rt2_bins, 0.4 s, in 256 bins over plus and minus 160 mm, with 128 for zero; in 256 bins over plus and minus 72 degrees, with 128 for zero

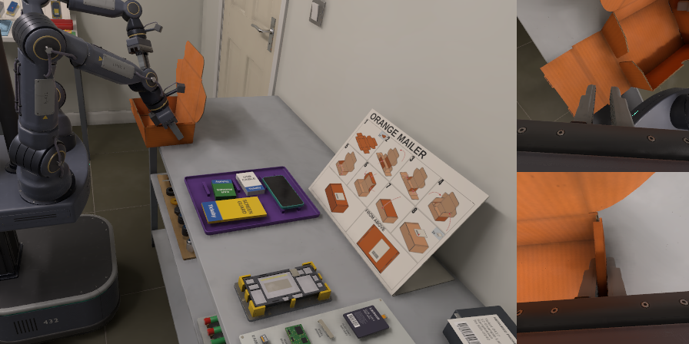R 468 -113 819, 50 3 -87, 6 -100 0, 9. L 409 223 908, 16 -48 -86, -53 -78 34, 18. Base. Camera 229 -1300 1479, 35 76 -54, 93 -34 12

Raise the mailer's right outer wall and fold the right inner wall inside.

0 128 128 128 128 128 128 255 145 172 109 104 149 163 255 128 128 128
